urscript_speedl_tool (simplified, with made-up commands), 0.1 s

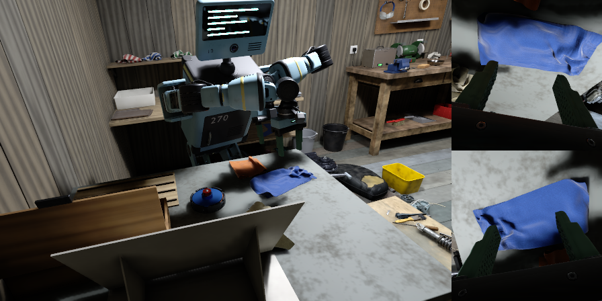R 196 396 839, 7 100 -5, -90 4 -44, 66. L 144 400 950, 8 94 -33, 91 6 41, 66. Base. Camera 558, -3 42 91, 100 7 0

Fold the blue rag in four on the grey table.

right: speedl(in_tool([-0.007, -0.004, 0.124, -0.03, 0.09, -0.09]), a=5)
right: rq_move(163)
left: speedl(in_tool([0.033, 0.016, 0.119, -0.04, 0.00, 0.01]), a=5)
left: rq_move(163)
set_base([0.000, 0.000, 0.00])
